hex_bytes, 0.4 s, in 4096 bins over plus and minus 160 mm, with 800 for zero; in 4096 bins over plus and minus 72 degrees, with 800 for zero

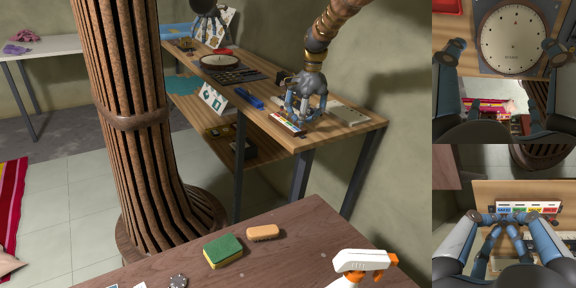R 320 485 916, 0 100 0, 34 0 94, 24, tips 0 -22 179, 22 0 179, 0 21 179, -22 0 178. L -37 375 1723, 0 100 0, 96 0 -27, 195, tips 0 110 179, 110 0 179, 0 -110 179, -110 0 179. Base. Camera 1447, 0 55 84, 100 0 0

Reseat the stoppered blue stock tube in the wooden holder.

801805827800800800E858008287F37D58007E78007D07E682C8007E6800800800800800800000800800800800800800800800800800800800800800800
